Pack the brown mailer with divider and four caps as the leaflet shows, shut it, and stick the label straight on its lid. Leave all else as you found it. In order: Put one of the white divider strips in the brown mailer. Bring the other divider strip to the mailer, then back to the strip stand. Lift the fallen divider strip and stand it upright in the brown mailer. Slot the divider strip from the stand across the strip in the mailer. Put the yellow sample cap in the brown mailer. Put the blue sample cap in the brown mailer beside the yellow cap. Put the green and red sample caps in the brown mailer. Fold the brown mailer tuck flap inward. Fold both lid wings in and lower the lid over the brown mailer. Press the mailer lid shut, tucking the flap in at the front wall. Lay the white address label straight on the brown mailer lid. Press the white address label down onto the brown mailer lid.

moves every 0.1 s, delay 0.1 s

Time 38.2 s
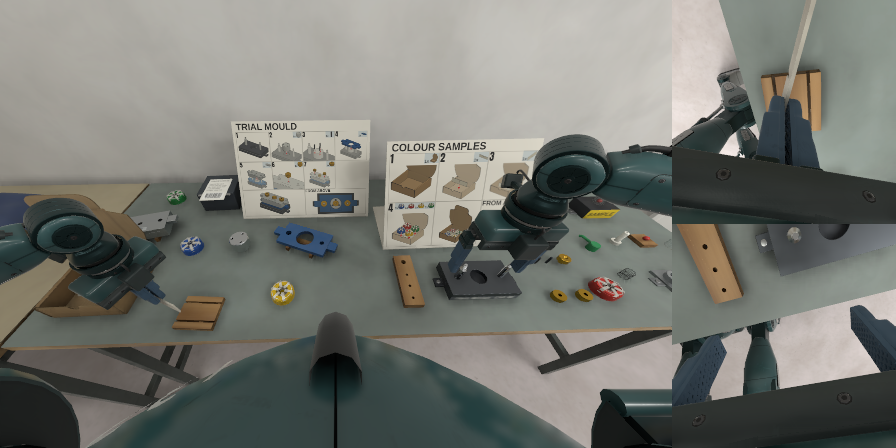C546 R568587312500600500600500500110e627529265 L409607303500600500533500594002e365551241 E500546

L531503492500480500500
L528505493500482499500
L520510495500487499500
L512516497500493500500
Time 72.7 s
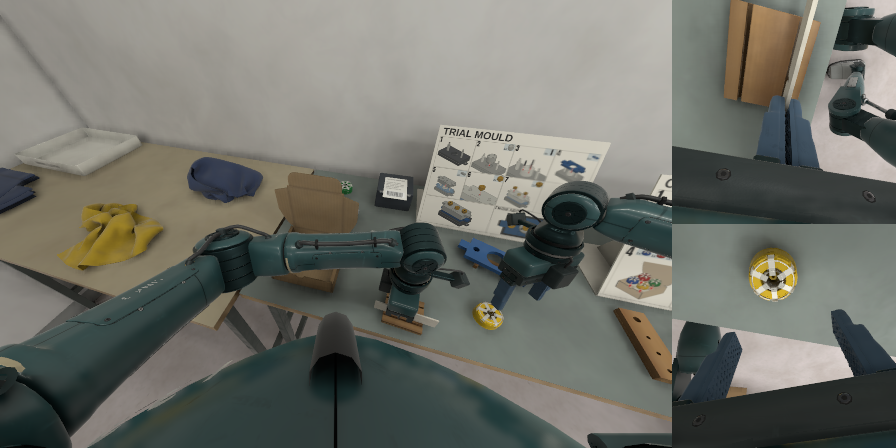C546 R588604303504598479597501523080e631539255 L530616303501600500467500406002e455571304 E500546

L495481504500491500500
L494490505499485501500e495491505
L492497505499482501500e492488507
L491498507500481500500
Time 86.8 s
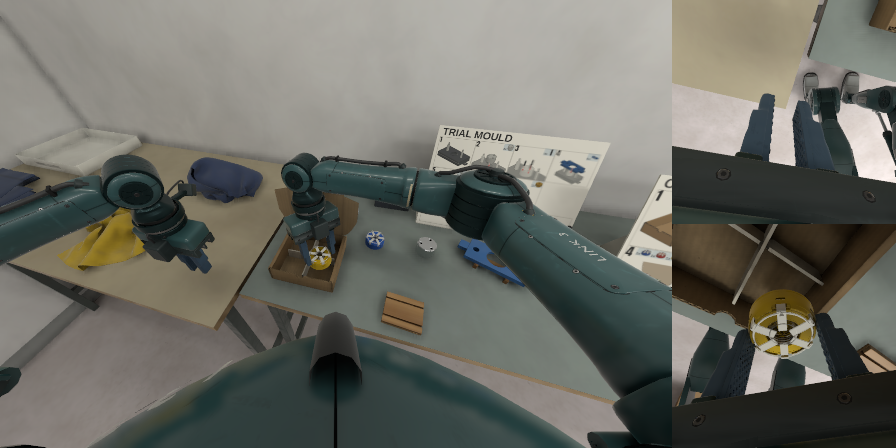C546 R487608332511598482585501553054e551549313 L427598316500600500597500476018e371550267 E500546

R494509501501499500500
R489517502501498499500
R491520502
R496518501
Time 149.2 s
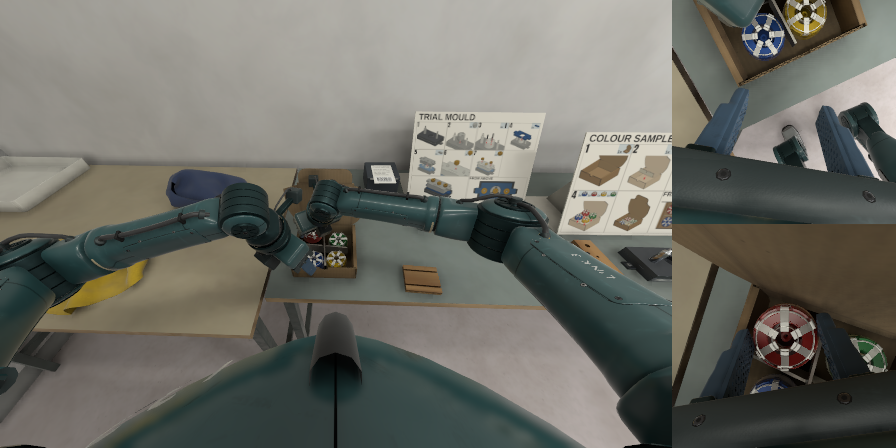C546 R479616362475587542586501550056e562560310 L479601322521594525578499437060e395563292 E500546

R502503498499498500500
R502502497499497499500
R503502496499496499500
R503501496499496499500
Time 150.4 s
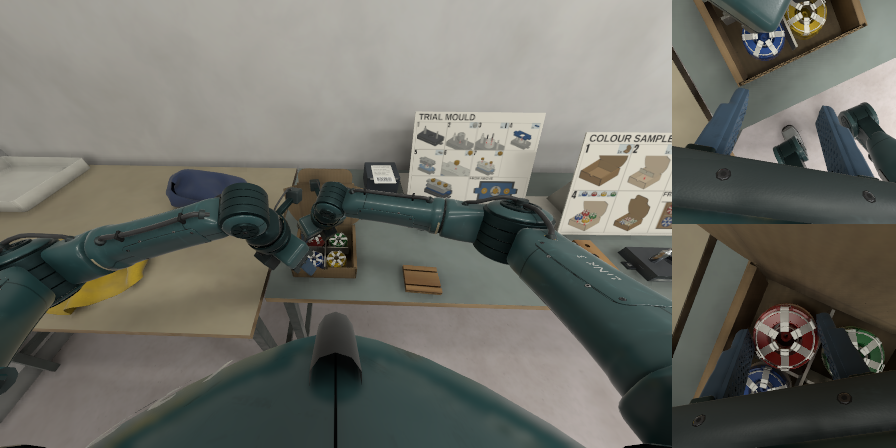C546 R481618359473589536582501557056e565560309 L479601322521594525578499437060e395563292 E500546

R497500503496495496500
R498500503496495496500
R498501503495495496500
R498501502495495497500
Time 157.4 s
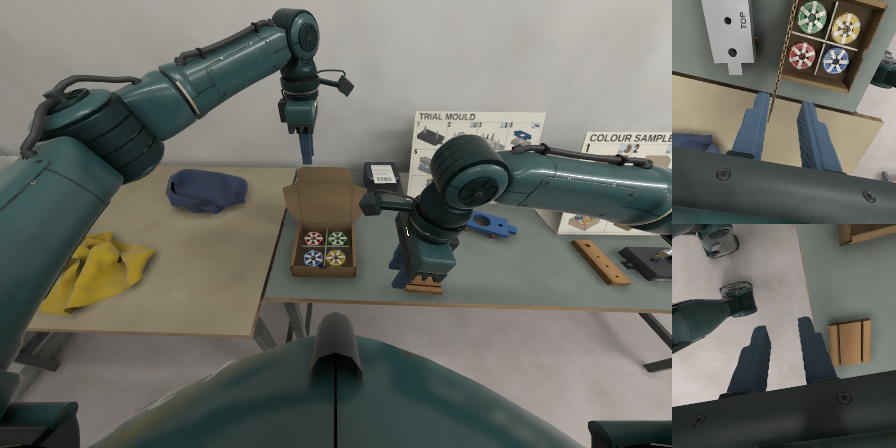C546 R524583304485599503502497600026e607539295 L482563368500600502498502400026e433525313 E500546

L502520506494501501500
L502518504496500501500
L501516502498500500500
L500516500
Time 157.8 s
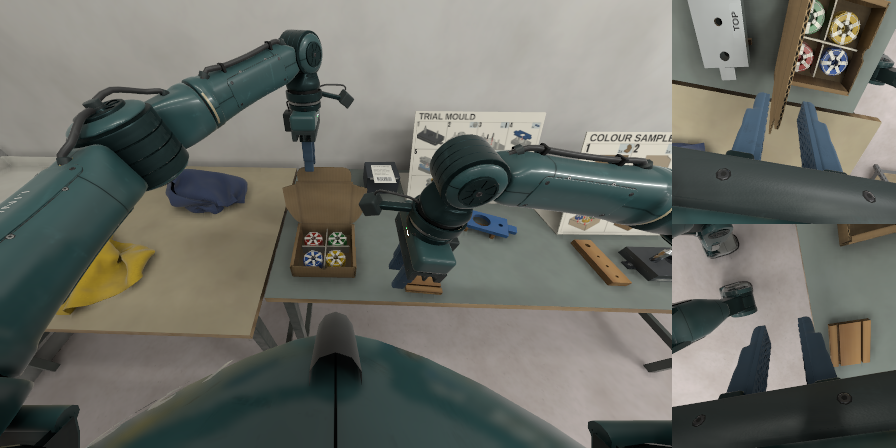C546 R524583304485599503502497600026e607539295 L483570370499600494498494400026e439528314 E500546

L500515499
L500513499
L500508500
L500503500
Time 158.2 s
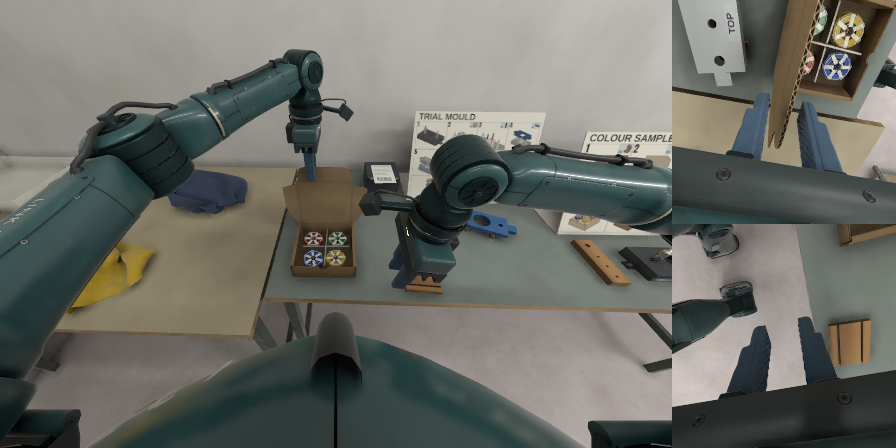C546 R524583304485599503502497600026e607539295 L483577370500600493498493400026e439532314 E500546

hold
L500500500500500500494
hold
L500499500500500500494
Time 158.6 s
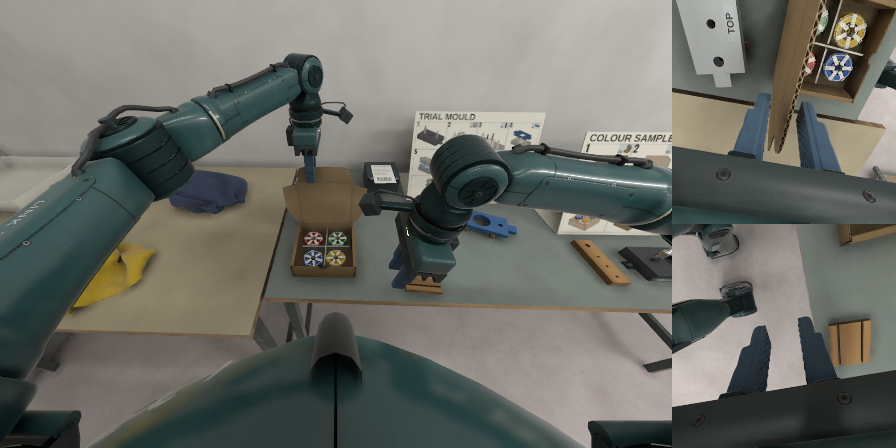C546 R524583304485599503502497600026e607539295 L483578370500600493498493400020e439532314 E500546

hold
L500500500500500500495
hold
L500500500500500500497
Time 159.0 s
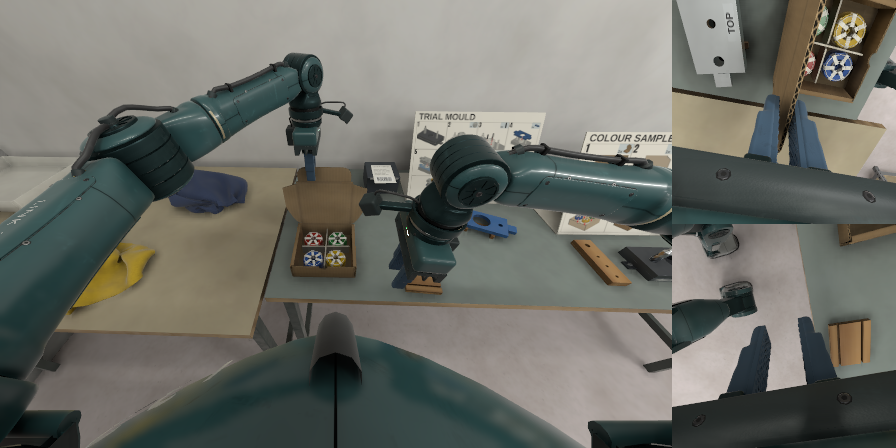C546 R524583304485599503502497600026e607539295 L483577370500600493498493400009e439532314 E500546

hold
L500500500500500500497
hold
hold
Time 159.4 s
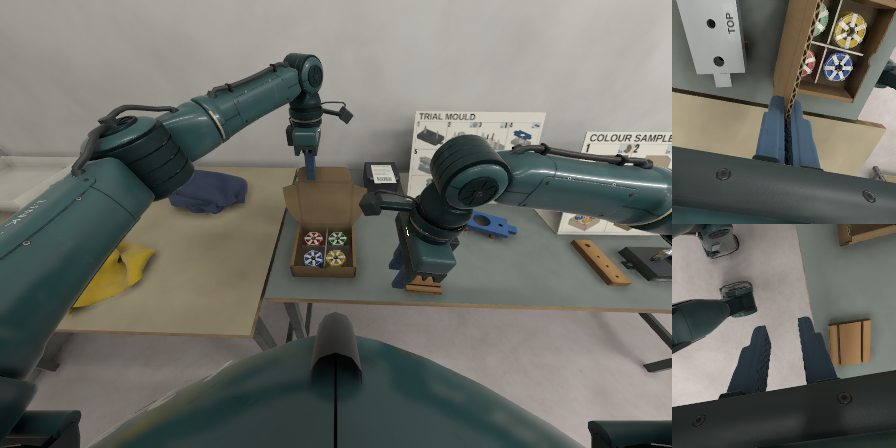C546 R524583304485599503502497600026e607539295 L483578370500600493498493400003e439532314 E500546

L500500497508500500504
L500500493516500500500e460499496
L499500490519499499500e458500495
L500500490518499499500
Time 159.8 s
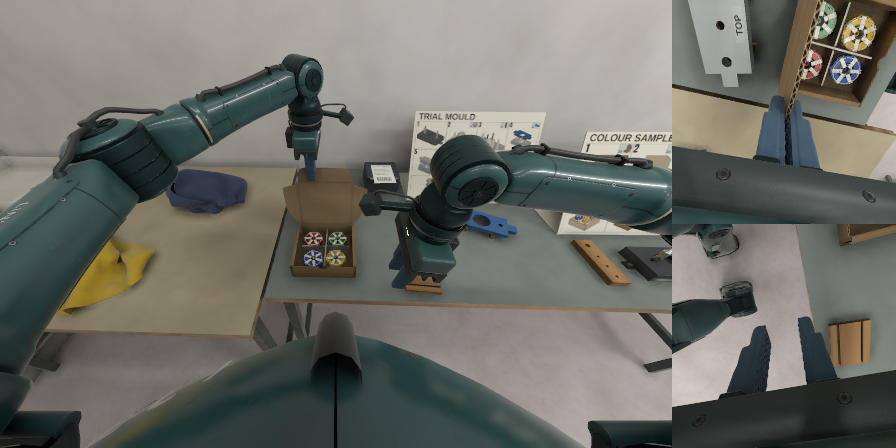C546 R524583304484599503502497600026e607539295 L483578369500600505498505400002e430533313 E500546

L501500491519500500500
L501500492519501500500
L499501492519500499500
L499501492519500500500
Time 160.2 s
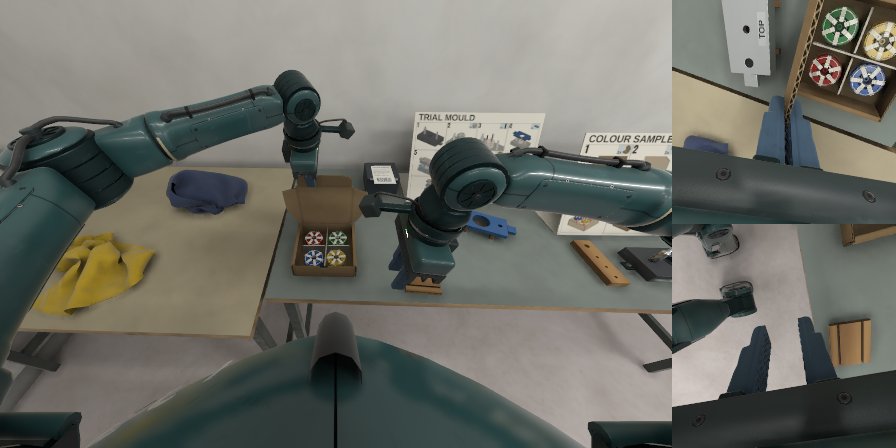C546 R524584304484599503502497600026e607540295 L483578365501595532498532405002e417534310 E500546

L500501492520500500500
L500502492519500500500
L500503492519500500500
L500503493519500500500
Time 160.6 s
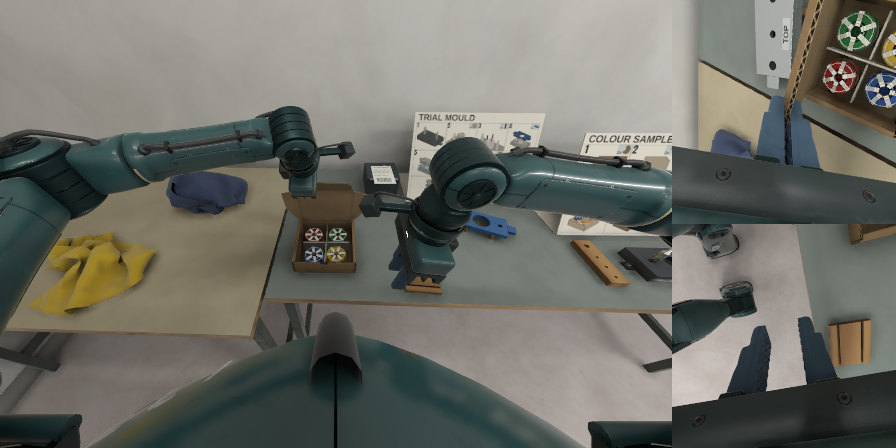C546 R524584304484599503502497600026e607540295 L483579362501584555499555416002e410536308 E500546

L500503493519500500500e493505497
L499503493519500500500
L500503493520500500500
L500503493520500500500
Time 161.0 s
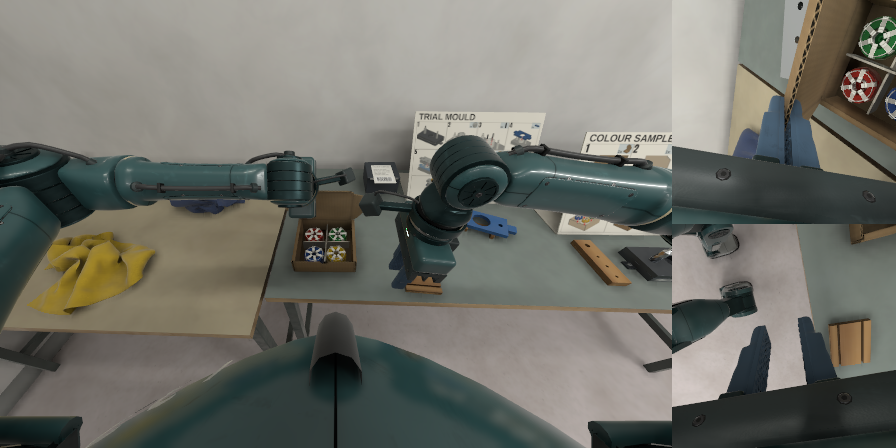C546 R524583304484599503502497600026e607539295 L483580358502563577499577437002e407538306 E500546

L500504493520500500500
L500504493520500500500
L500504494520500500500
L500504494519500500500
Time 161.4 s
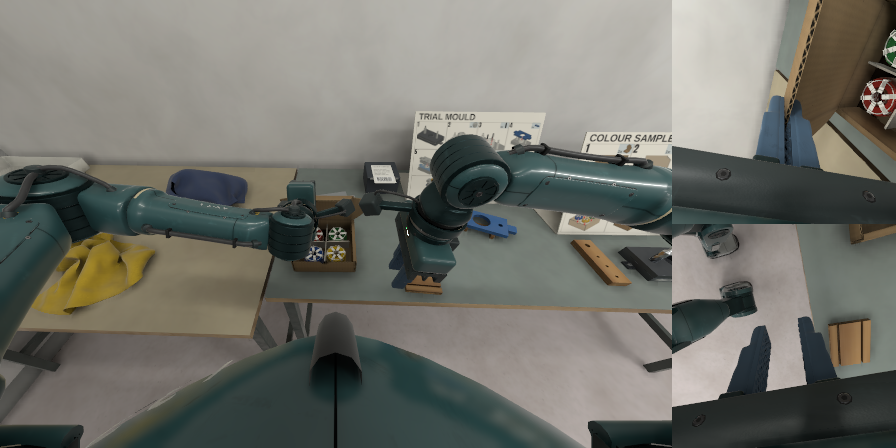C546 R524583304484599503502497600026e607539295 L483581355502542591499591458002e408545306 E500546

L500504493520500500500e509514501
L500504494520500500500
L500504494519500500500
L500504494519499500500
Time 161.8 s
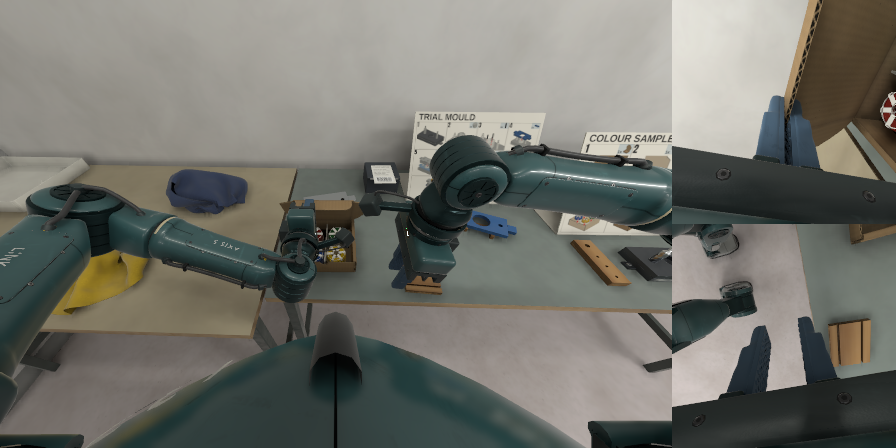C546 R524583304485599503502497600026e607539295 L483583352502511599500599489002e411552306 E500546

L500504494520500500500e508524496
L500505495519500500500e504529491
L499503496512500500500e500523491
L499501499e498512494
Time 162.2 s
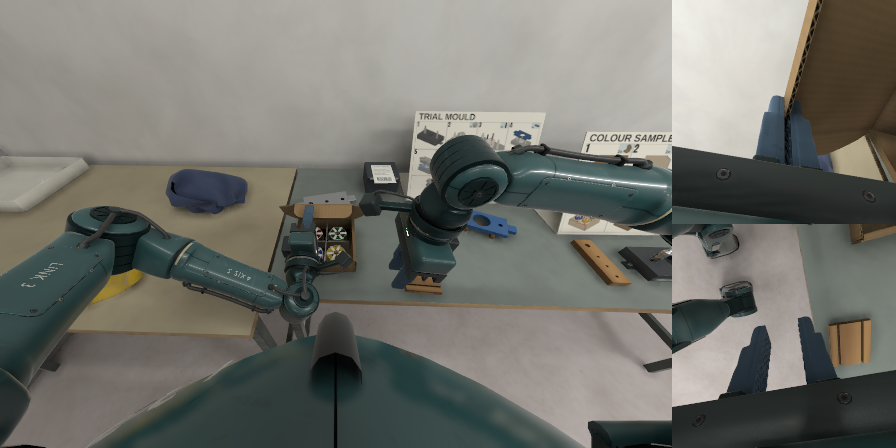C546 R524583304484599503502497600026e607539295 L483585350502483599500599517002e414562304 E500546

L499498503495500500500e494501497
L500496506487500500500e492491500
L500494506483500500500
L500495506482500500500
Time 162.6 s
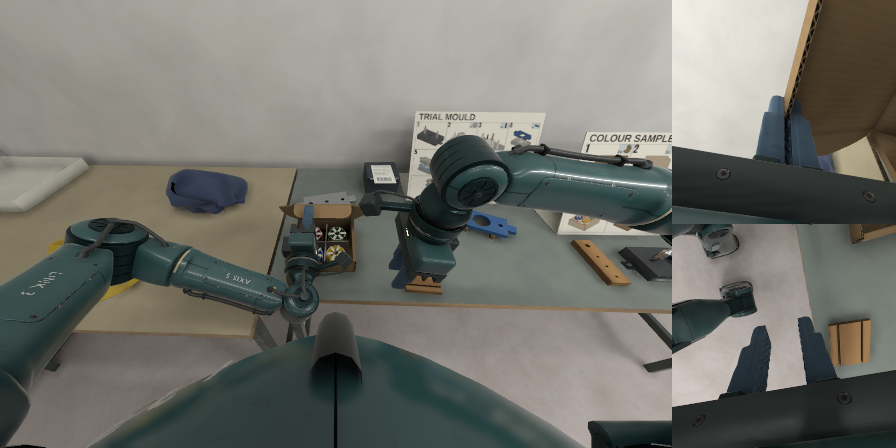C546 R524583304484599503502497600026e607539295 L483585350502489599500599511002e412563303 E500546

L500495507481500500500
L500495508481500500500
L501495508481500500500
L501495508481500500510
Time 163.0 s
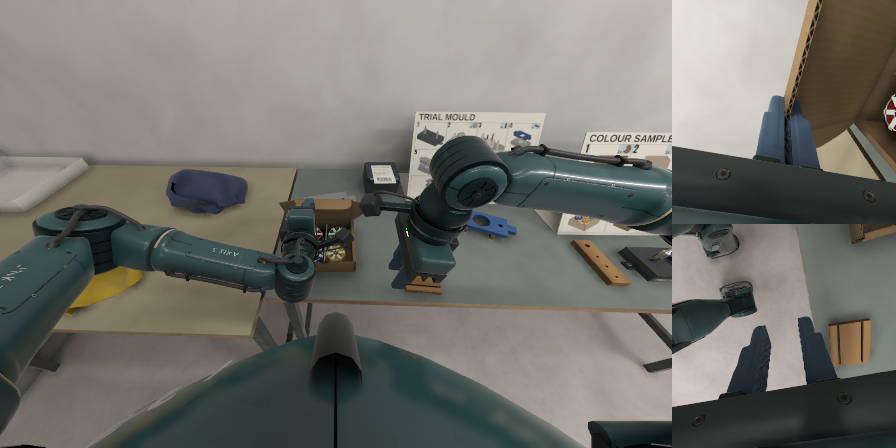C546 R524583304485599503502497600026e607539295 L483583353502516599500599484002e408557303 E500546

L501495507482500500506e497482504
L500496507482500500511
L500496508481500501500
L500497509480500501513
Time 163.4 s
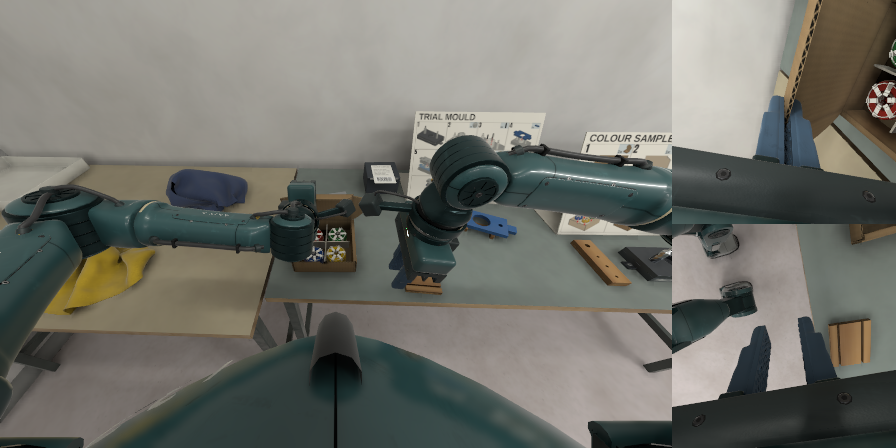C546 R524583304485599503502497600026e607539295 L483581356502543590499590457007e407550304 E500546

L501497508481501500500
L500497508481500500506
L500497508481500500500
L500497508482500500500
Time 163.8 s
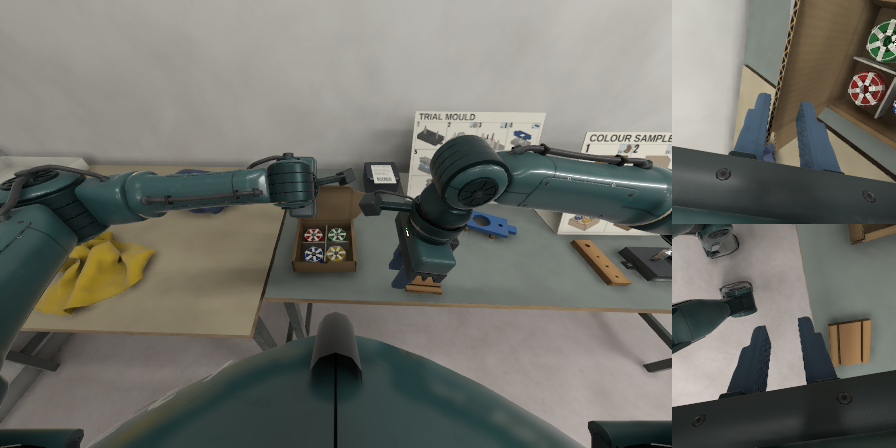C546 R524583304485599503502497600026e607539295 L483579360501567575499575433026e408545306 E500546

L500498505489500500500
hold
hold
hold
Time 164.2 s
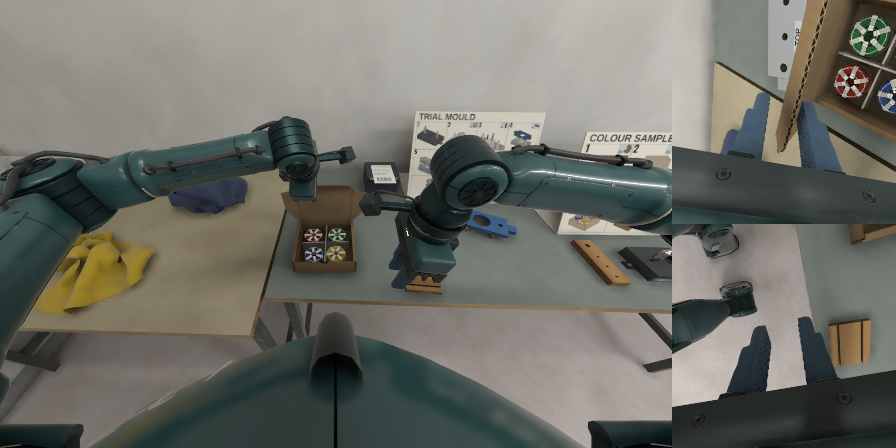C546 R524583304485599503502497600026e607539295 L483578362501578562498562422026e410542307 E500546

hold
hold
hold
L499500500
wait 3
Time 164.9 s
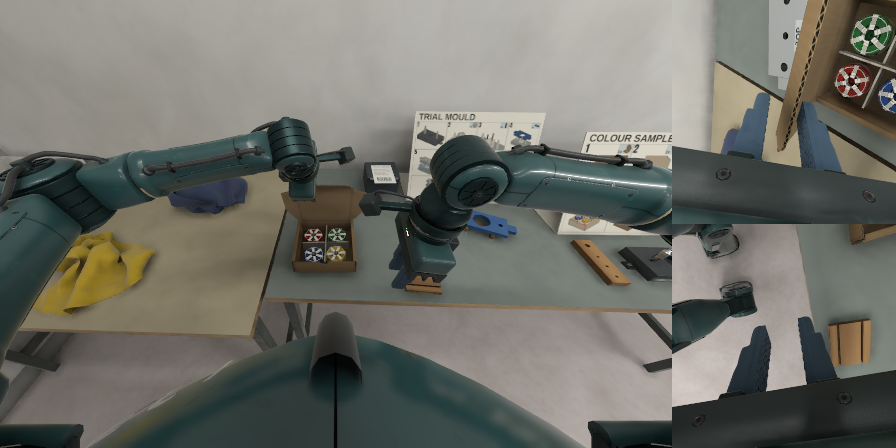C546 R524583304484599503502497600026e607539295 L483578362501578562499562422026e410542307 E500546

R498498523501500500500 L487499499
R495496547502500500500e490495509 L474498499499500500500
R493494557502500500500 L468498500498500499500
R494494557503500500500 L471498501496501498500
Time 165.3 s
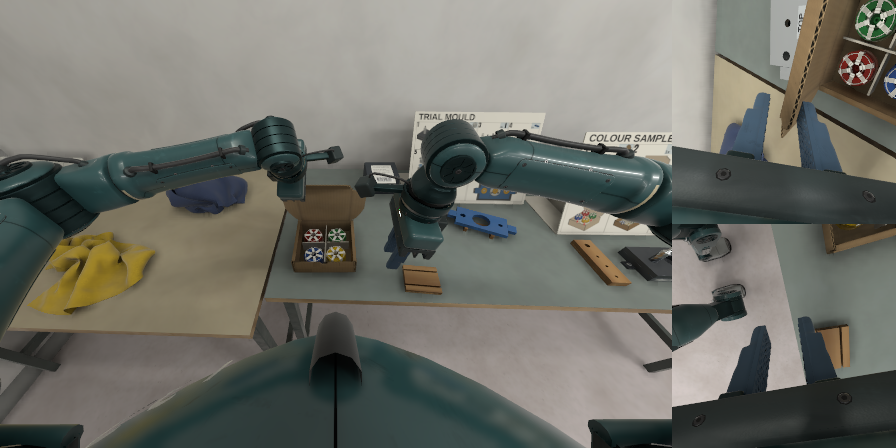C546 R523582314484599504502496600026e605539297 L478578362501578562498562422026e405542305 E500546

R495495557504500500500 L480499502491501498500
R494495557504500500500 L489500503486501497500e496494498
R494494558504500500500 L493500504483502496500e500491501
R494494557503500500500 L493501504482502495500e504495503
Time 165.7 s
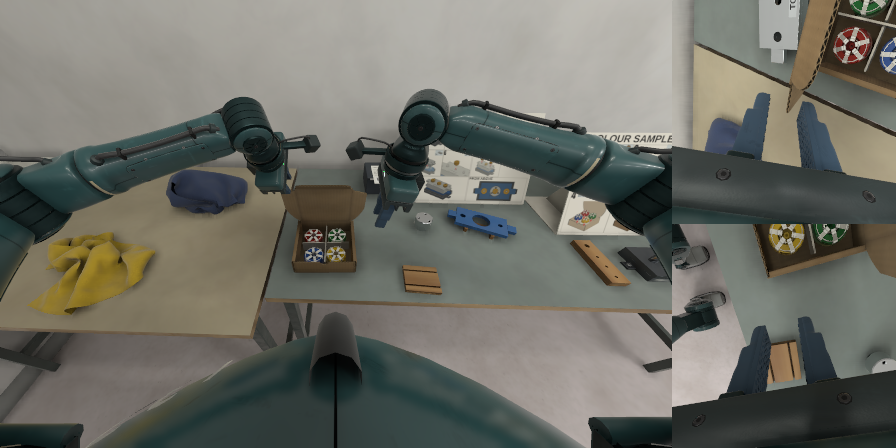C546 R520580341484598508502492600026e597538302 L468578363505587549500549413026e399541301 E500546

R494494557503499500500 L493500503482502495500e506498504
R495494553504499500500 L493500503483502495500
R497497534 L493500504483502496500
L494499504484502496500
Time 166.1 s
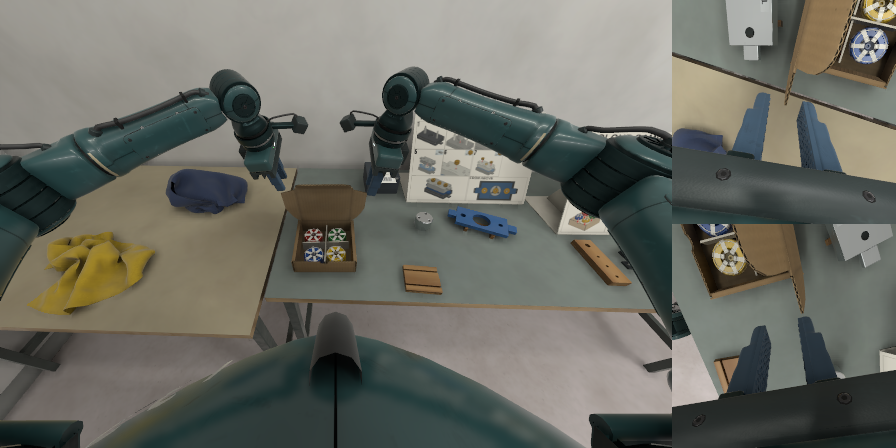C546 R518577363484598512501488599026e585536308 L465578364513596524499525403026e401539303 E500546

L497499501490501497500
hold
hold
hold
